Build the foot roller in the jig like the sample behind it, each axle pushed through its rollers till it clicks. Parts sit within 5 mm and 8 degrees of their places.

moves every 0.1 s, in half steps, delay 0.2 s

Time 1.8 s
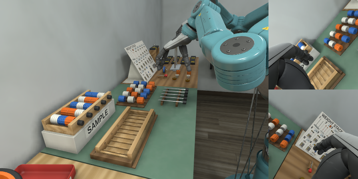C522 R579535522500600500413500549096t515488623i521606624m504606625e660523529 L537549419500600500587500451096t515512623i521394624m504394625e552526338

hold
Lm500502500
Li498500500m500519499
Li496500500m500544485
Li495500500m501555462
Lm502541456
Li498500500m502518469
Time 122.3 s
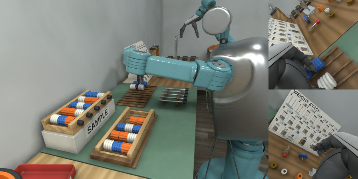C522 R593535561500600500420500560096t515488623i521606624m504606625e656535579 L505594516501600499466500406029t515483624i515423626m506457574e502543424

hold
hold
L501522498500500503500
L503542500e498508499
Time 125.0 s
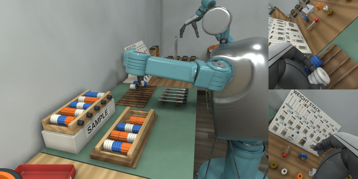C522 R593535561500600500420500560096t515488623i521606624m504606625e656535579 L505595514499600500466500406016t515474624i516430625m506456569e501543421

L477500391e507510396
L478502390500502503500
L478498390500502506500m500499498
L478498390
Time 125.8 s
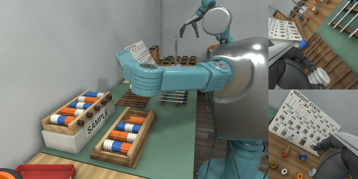C522 R593535561500600500420500560096t515488623i521606624m504606625e656535579 L495591469493600503466501406017t515474624i516430625m506455564e508548378

L478500390502500504500
L477500391502500504500
L477498391
L479500395500500503500
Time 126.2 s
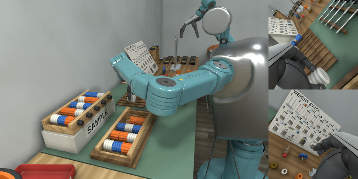C522 R593535561500600500420500560096t515488623i521606624m504606625e656535579 L490591445490599504466500406017t515475624i516430625m506455564e519554361

L483506412500500503500e541524470
L486510433e528520482
L490506465499500502500e514510493
L496502489e506502500
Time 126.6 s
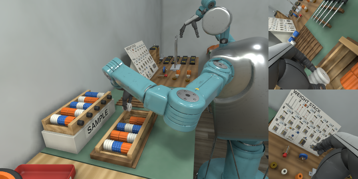C522 R593535561500600500420500560096t515488623i521606624m504606625e656535579 L486591423487599506466501406017t515475624i516430625m506455564e530560351

Le500502503
hold
hold
L503506500
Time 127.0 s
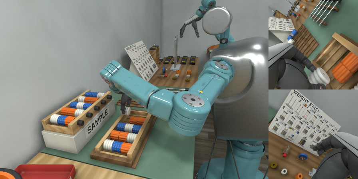C522 R593534561500600500420500560096t515488623i521606624m504606625e656535579 L485592418486599505466500406017t515475624i516430625m506455564e531562350

L504512498498500499500
L507514498
L507512498
L504512498498500499500
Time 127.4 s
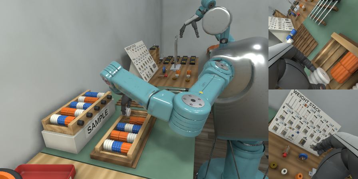C522 R593535561500600500420500560096t515488623i521606624m504606625e656535579 L485593418487599505466500406017t515475624i516430625m506455564e532562350

L500512500498500496500
L496518502496500489500
L493524502496500483500
L493526502494500485500
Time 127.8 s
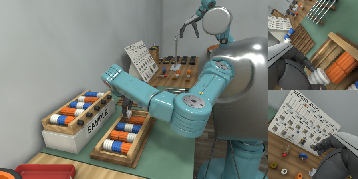C522 R593535561500600500420500560096t515488623i521606624m504606625e656535579 L486596417489599504466500406017t515474624i516430625m506455564e532562349

L496526502495500488500
L497522503
L499516502
L498508499
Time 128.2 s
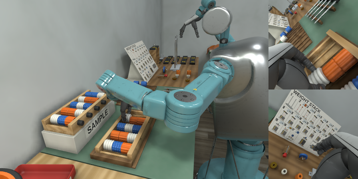C522 R593535561500600500420500560096t515488623i521606624m504606625e656535579 L485601418500600500466500406017t515474624i515430625m506455564e528560352

hold
L500500500
hold
Lt502484496i501515496m500500499
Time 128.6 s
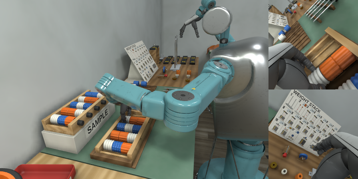C522 R593535561500600500420500560096t515488623i521606624m504606625e656535579 L485603418500600500466500406017t515474624i516430625m506455564e528560352

Lt501495499i501505499
Lt500501500i500499500m500500501
Lt500501500i501499500m500500501
Lt500502500i500499500
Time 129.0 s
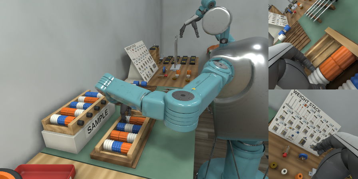C522 R593535561500600500420500560096t515488623i521606624m504606625e656535579 L485603418500600500466500406018t515475624i515429625m506455563e528560352

Lt500502500i500498500
Lt500507500i500495500m500500501
Lt500506500i500495500m500501505
Li500497500m500500506
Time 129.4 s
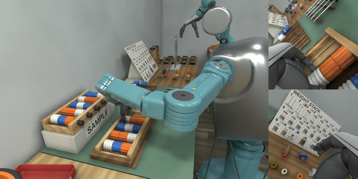C522 R593535561500600500420500560096t515488623i521606624m504606625e656535579 L485603418500600500466500406022t515478624i515427625m506455564e528560352

Lm500500506
L500496500i500501500m500500505
L500478500m500501504
L500458506
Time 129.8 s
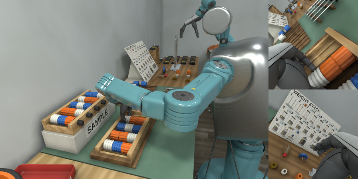C522 R593535561500600500420500560096t515488623i521606624m504606625e656535579 L485603418500600500466500406029t515483624i515423625m506456571e528560352

L501454535m500500501
L504462566
L506478592
L507492603
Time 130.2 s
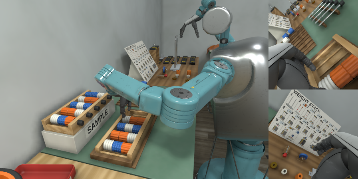C522 R593534561500600500420500560096t515488623i521606624m504606625e656535579 L485595423500600500466500406028t515483624i515423625m506457574e526559354

L507500606
L509502607e453472562
L508500609e455468569
L506498607
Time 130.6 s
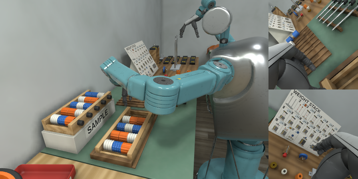C522 R593535561500600500420500560096t515488623i521606624m504606625e656535579 L487594442500600499466499406028t515483624i515423625m506457574e516553364

L507500606
L507500606
L506500607e472478586
L506500607
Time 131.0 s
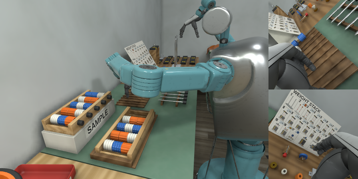C522 R593535561500600500420500560096t515488623i521606624m504606625e656535579 L488594468500600499466499406028t515483624i515424625m506457574e507547380

L506500607
L507500606
L507500606
L507500606e503492602
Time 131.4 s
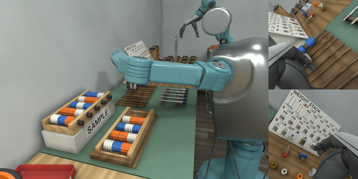C522 R593535561500600500420500560096t515488623i521606624m504606625e656535579 L490594492501600499466500406028t515483624i515424625m506457574e501544400

L507502597
L507500585
L505502562
L502500541
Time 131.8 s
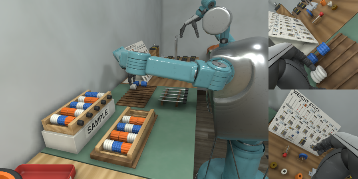C522 R593535561500600500420500560096t515488623i521606624m504606625e656534579 L491594514501600499466500406028t515483624i515424625m506457574e501543422

L500498518
L500500506
hold
hold
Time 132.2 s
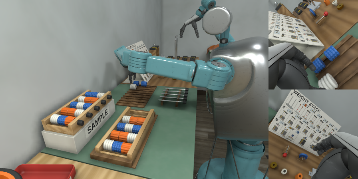C522 R593535561500600500420500560096t515488623i521606624m504606625e656535579 L492594521500600500466500406028t515483624i515424625m506457574e503544433

L498520499499500502500
L498540499
L498548499
L498542499e498514496
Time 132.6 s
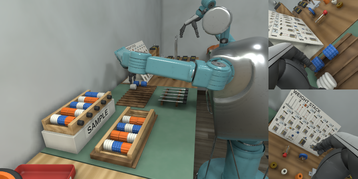C522 R593535561500600500420500560096t515488623i521606624m504606625e656535579 L492597521500600499466499406028t515483624i515424625m506457574e503545433

L500524500
hold
hold
hold
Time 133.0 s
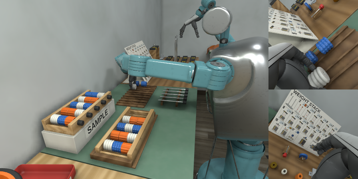C522 R593535561500600500420500560096t515488623i521606624m504606625e656535579 L491604521500600499466499406028t515483624i515424625m506457574e503548433

Lt500495500i500505500
hold
Lt500495500i500505500
Lt500496500i500502500
Lt500496500i499500500
Lt500496500i500499500
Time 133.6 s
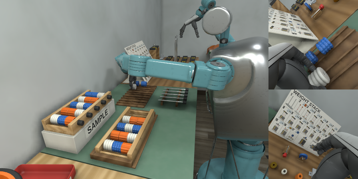C522 R593535561500600500420500560096t515488623i521606624m504606625e656535579 L492604521500600499466499406022t515479624i515427625m506457574e503548433

Lt500496500
Lt500497499i500505499
Lt501489497i501514497m500500498
Lt501482495i502521495m500500497
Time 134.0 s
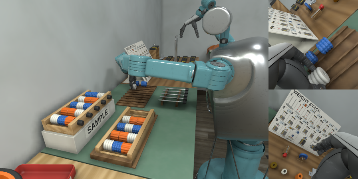C522 R593535561500600500420500560096t515488623i521606624m504606625e656535579 L492604521500600499466499406019t515475625i515426626m506457574e503548433

L500486500t502480494i503521494m500500497
L500462500m500500497
L503444484t502479494m500500497
L506440455m500500497
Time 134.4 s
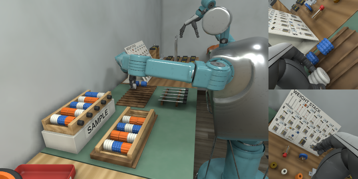C522 R593535561500600500420500560096t515488623i521606624m504606625e656535579 L492602521500600499466499406016t515474624i515430625m506456571e503548433

L508456426m500500497e492468417
L512480405e493476397
L515496395m500500497
L515500392
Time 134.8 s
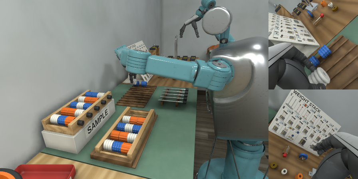C522 R593535561500600500420500560096t515488623i521606624m504606625e656535579 L493591512499600500466499406016t515474624i516430625m506456568e502542423

L515502392
L515502392m500499498
L515500392
L514500391e532516401
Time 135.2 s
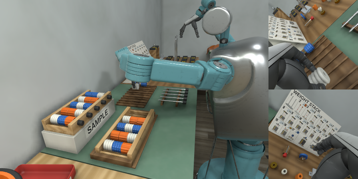C522 R593535561500600500420500560096t515488623i521606624m504606625e656535579 L497591487499600500466500406016t515474624i516430625m507456565e502542399

L514500391
L514500394
L514502394
L514500391
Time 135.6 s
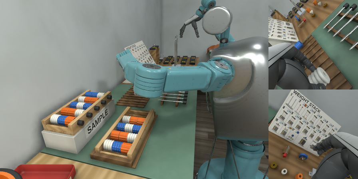C522 R593534561500600500420500560096t515488623i521606624m504606625e656534579 L500591466499600500466500406016t515474624i516430625m506455563e509546376

L514500391
L515500392
L512504405498500499500
L508510426e551540465
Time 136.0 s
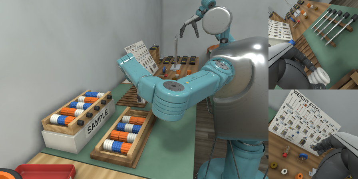C522 R593535561500600500420500560096t515488623i521606624m504606625e656535579 L503591440499600500466500406016t515474624i516430625m506455563e521555358

L505512451
L501506480
hold
hold
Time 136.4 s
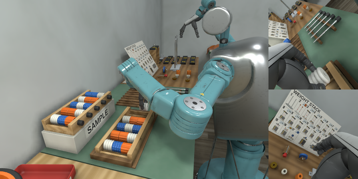C522 R593535561500600500420500560096t515488623i521606624m504606625e656535579 L505593426499600500466500406016t515474624i516430625m506455563e532563349

L500500500
L500510500
L498528499
L500540497
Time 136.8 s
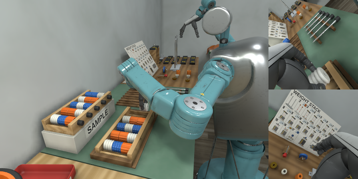C522 R593535561500600500420500560096t515488623i521606624m504606625e656535579 L505593426500600499466499406016t515474624i516430625m506455563e533563349

L501542498
L503534500
L507522498
L505512497
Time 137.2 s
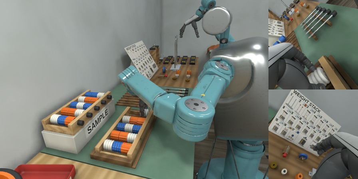C522 R593535561500600500420500560096t515488623i521606624m504606625e656535579 L505601426500600499466499406016t515474624i516430625m506455563e534564348

hold
hold
Lt501485496i501515497
Lt500495499i500505499
Lt500501500i500499500
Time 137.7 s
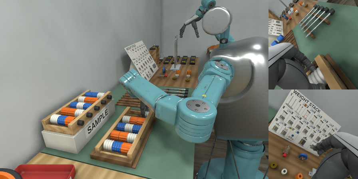C522 R593535561500600500420500560096t515488623i521606624m504606625e656535579 L506603426500600499466499406016t515474624i516430625m506455563e535565347

Li501499500
Lt501502500i501499500
Lt500502500i500498500
Lt500507500i500495500m500500502
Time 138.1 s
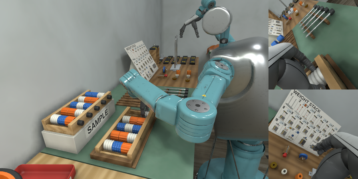C522 R593535561500600500420500560096t515488623i521606624m504606625e656535579 L506603426500600499466499406019t515476624i515427625m506455563e535565347

Li500495500m500501506
Lm500502507
Li499500500m500501507
L500496500t500502500i500501500m500500505
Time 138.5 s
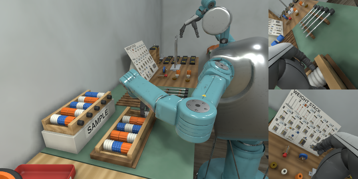C522 R593535561500600500420500560096t515488623i521606624m504606625e656535579 L506603426500600499466499406027t515482624i515423625m506456567e535565347

L500476500i500501500
L500456506m500499502
L503454537
L503464571
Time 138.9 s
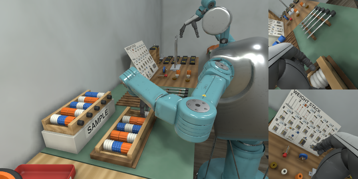C522 R593535561500600500420500560096t515488623i521606624m504606625e656535579 L506600426499600499466499406028t515483624i515423625m506457573e535565348

L504480595
L504494606
L505500609
L503502610e437454578
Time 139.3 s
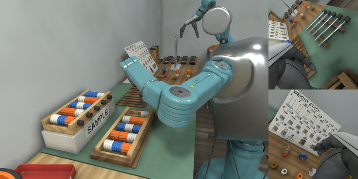C522 R593535561500600500420500560096t515488623i521606624m504606625e656535579 L507593439500600499466499406029t515484624i515423625m506456574e525558355

L503502610e443452586
L505500609e452456591
L503500610e458466593
L503500610e464472601
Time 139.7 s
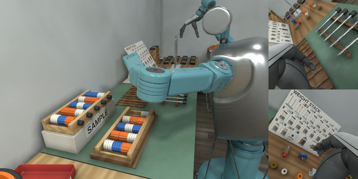C522 R593535561500600500420500560096t515488623i521606624m504606625e656535579 L508594465500600499466499406029t515484624i515423625m506456574e511548372

L503502610e472478605
L503500610e480480604
L503502610e488486607
L502502609e495492608
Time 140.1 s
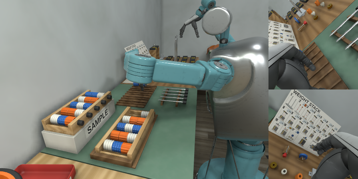C522 R593534561500600500420500560096t515488623i521606624m504606625e656535579 L509594489500600499466499406029t515484624i515423625m506456574e503541394

L502500609503500500500e503494605
L503500608
L503502599
L502500588
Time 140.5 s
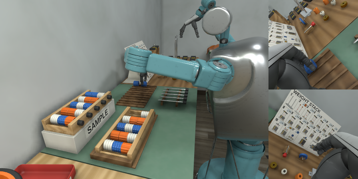C522 R593535561500600500420500560096t515488623i521606624m504606625e656535579 L510594513501600499466499406029t515484624i515423625m506456574e502539418

L500500565
L501500543
L499500520
hold
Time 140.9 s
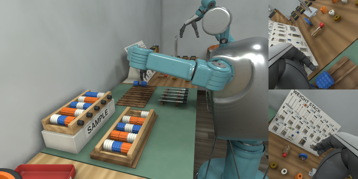C522 R593535561500600500420500560096t515488623i521606624m504606625e656535579 L510594530501600499466500406029t515484624i515423625m506456574e505541436

L500500500
hold
L500504500
L500522500
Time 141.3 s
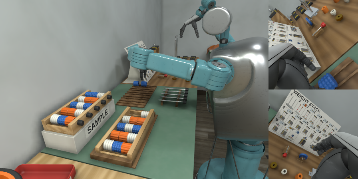C522 R593535561500600500420500560096t515488623i521606624m504606625e656535579 L510594531500600500466500406029t515484624i515423625m506456574e506542439

L500540500
L500546500e498512499
L500542500502498501500e497512503
L502524501e497512503
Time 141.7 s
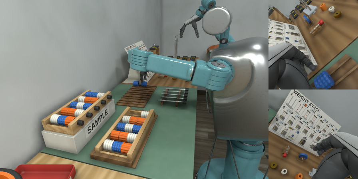C522 R593535561500600500420500560096t515488623i521606624m504606625e656535579 L510599531500600500466500406029t515484624i515423625m506456574e505544439

L500510500500500500500e498508499
Le501496498
hold
hold
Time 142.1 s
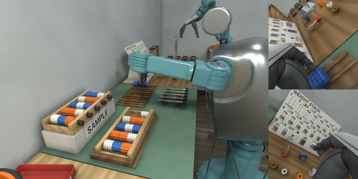C522 R593535561500600500420500560096t515488623i521606624m504606625e656535579 L510604532500600500466500406029t515484624i515423625m506456574e505546439

Lt500497500i500503500
Lt500495500i500505500
Li500505500
Lt500496500i500505500
Lt500496500i499500500
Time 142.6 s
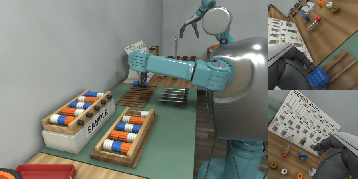C522 R593535561500600500420500560096t515488623i521606624m504606625e656535579 L510604531500600500466500406027t515482624i515424625m506456574e505545439

Li500499500
L500500500t500496500i500499500
Lt500496500
Lt500501500i500502500
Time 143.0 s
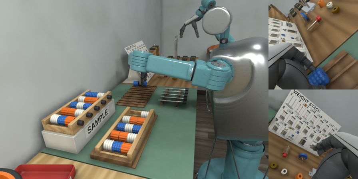C522 R593535561500600500420500560096t515488623i521606624m504606625e656535579 L510604532500600500466500406021t515477624i515427626m507456574e505545439

Lt501493498i501509498m500500499
Lt501485496i502517496m500500497
Lt502479494i503521494
L500496500i502519495m500500497
